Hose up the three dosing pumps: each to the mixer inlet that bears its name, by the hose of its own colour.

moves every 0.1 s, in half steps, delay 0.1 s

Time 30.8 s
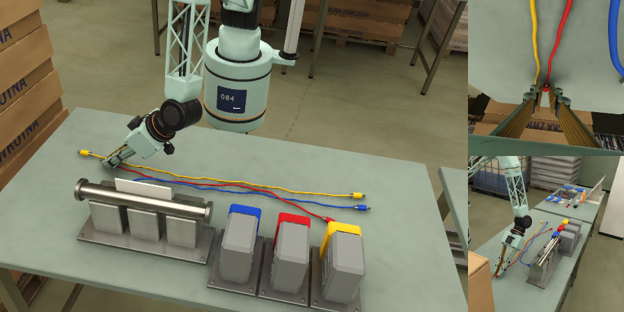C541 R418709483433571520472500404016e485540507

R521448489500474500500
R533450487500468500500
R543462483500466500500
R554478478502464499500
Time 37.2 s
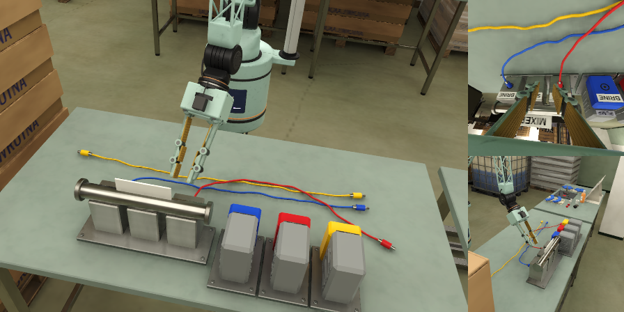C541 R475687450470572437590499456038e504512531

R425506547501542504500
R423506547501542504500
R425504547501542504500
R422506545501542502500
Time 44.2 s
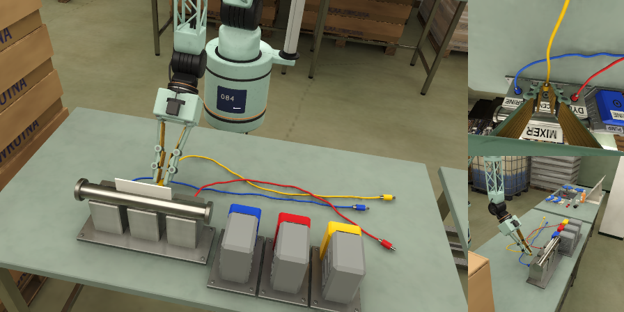C541 R461696451484571432598501478016e482519528

hold
hold
hold
hold
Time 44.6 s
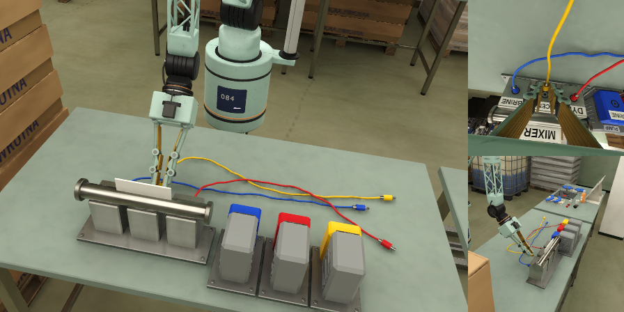C541 R461697450487571430598500482016e479521527

hold
hold
R498498488
R498498475502500499500
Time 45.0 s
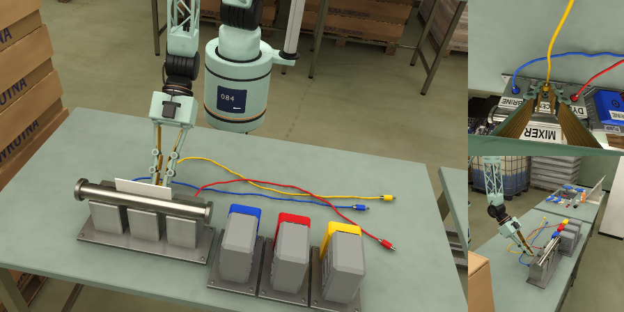C541 R461697450487571430598500481016e479521527

R495500468
R496498470
R496498476
R498500482
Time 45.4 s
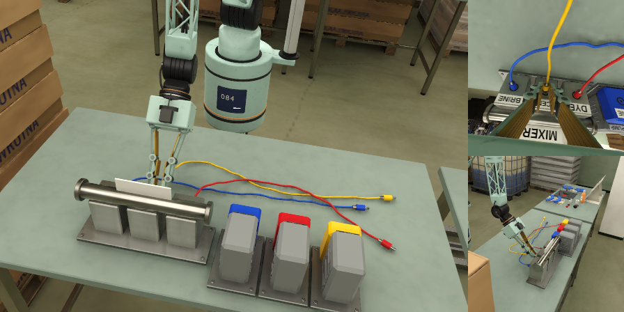C541 R460697443487572431598500481016e480521527

R497500486
R497500486
R496500482498500501500
R494500477496500501500
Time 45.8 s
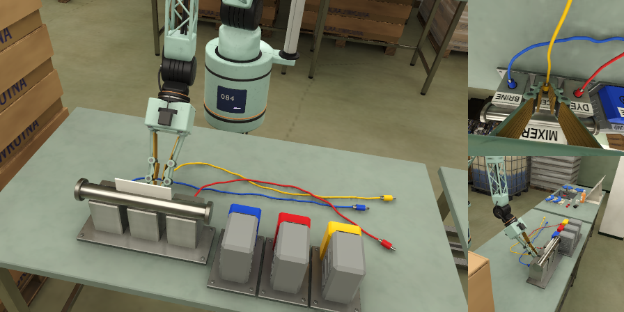C541 R459697440488572431598500482016e480522526

R493500473
R493500467494500502500
R494498470
R492500469
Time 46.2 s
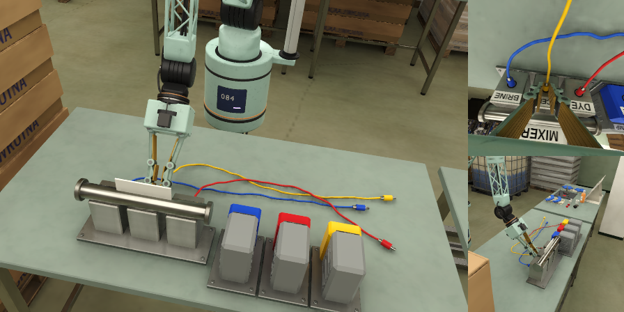C541 R459697439487572431598500482016e480522525

R494498477
R496500487496500501500
R499500496498500501500
R499500503500500500500
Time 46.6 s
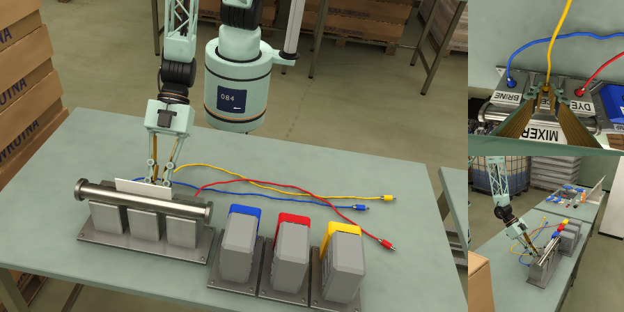C541 R459697439487571431598500482016e480522525

R499498504
hold
hold
R499498503502500499523
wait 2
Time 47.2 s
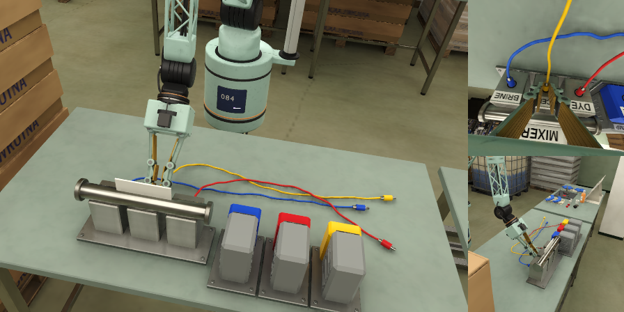C541 R459697439487571431598500482016e480522525

hold
hold
R501498504
R504490511501498502500
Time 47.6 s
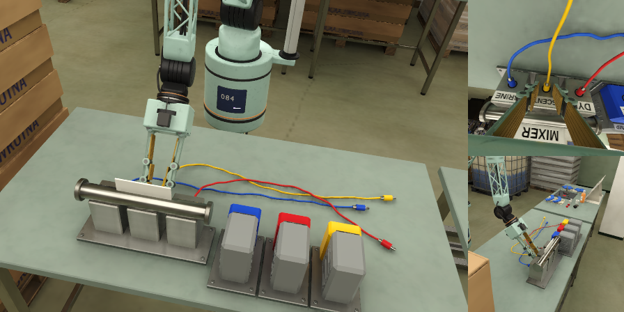C541 R459697439487572431598500482039e480522526

R506480519500494500500
R520462529500488500500
R542452536500484500500
R575462521500480500500
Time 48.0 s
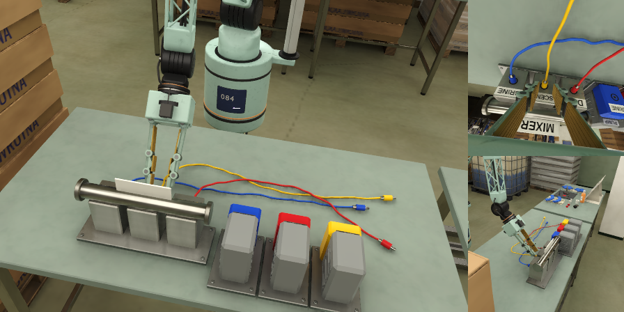C541 R462690444491571431599500487039e480518531

R599488498500478500500
R612504481499478498500
R614504480499478498500
R614504481499478498500
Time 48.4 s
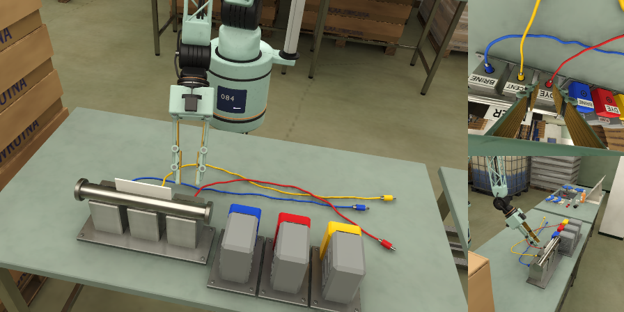C541 R483687444501571430600501502039e489513533

R614506480499478498500
R611506479499478498500
R611504479501478496500
R614504480501476496500
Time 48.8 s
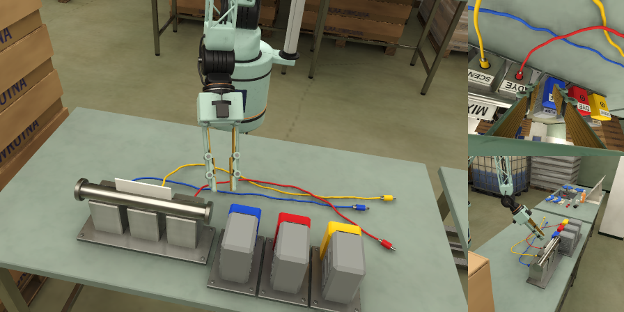C541 R507688440510571431599501516039e501514530

R614504480499476498500
R613504479499478498500
R614504480499478496500
R611504479499478496500
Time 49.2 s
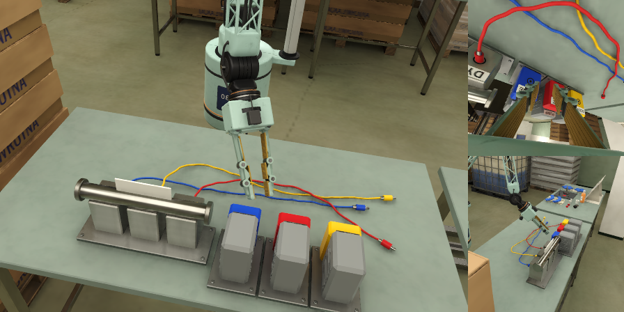C541 R531689436521572433595501531039e513515527

R611504479499478496500
R612504481499476498500
R612504481499476498500
R611504479499478496500
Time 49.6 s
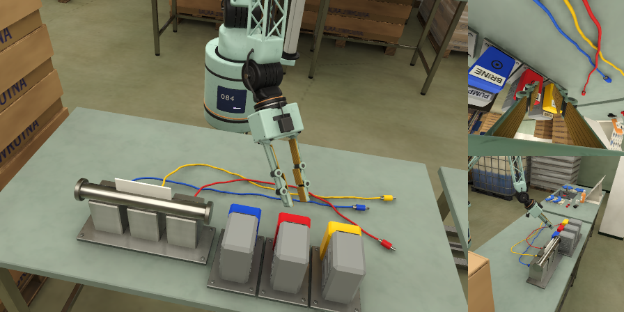C541 R555690432531571437589501546039e525518524

R614504480499478496500
R611504479499478496500
R612504481499478498500
R612504481499478498500
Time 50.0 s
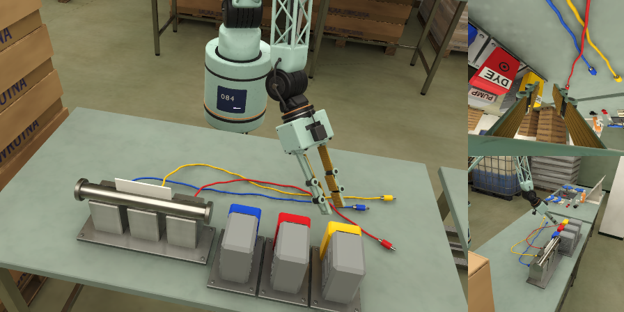C541 R579691428541571443581500559039e536521521

R612504481499478496500
R603504480499480496500
R592504484499482496500
R568500488497488497500
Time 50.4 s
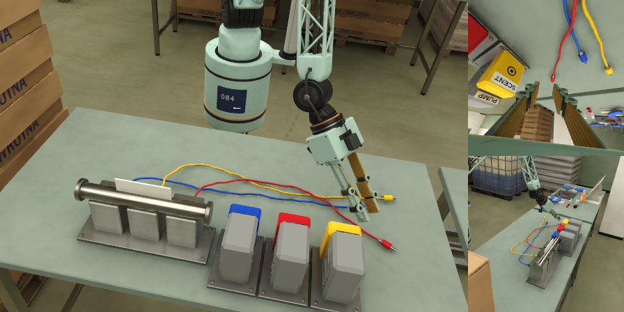C541 R602691424549571449572500570039e546526519

R541502490497492499500
R518502496
R506500498
hold
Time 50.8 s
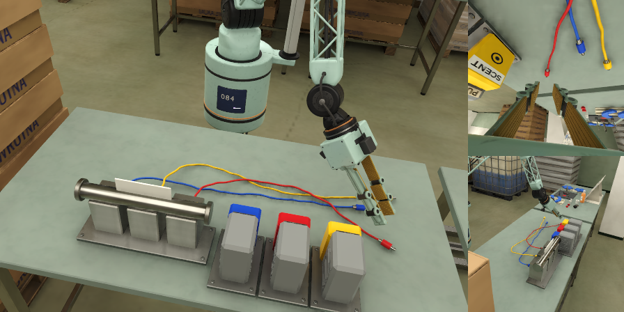C541 R610692423551571451568501573039e551528518

hold
R503510497
R506522492499498498500
R514542485
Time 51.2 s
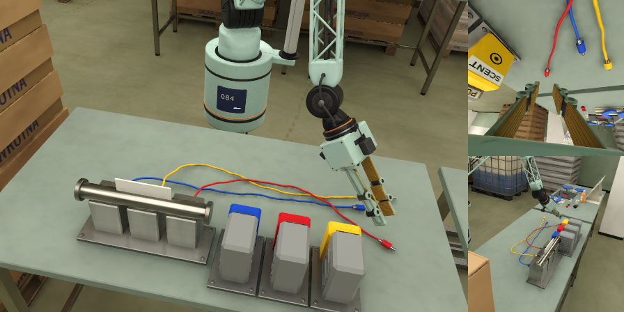C541 R611693423552570451568501573039e551529517

R519556481
R521566480
R517564482500500500500
R509548490
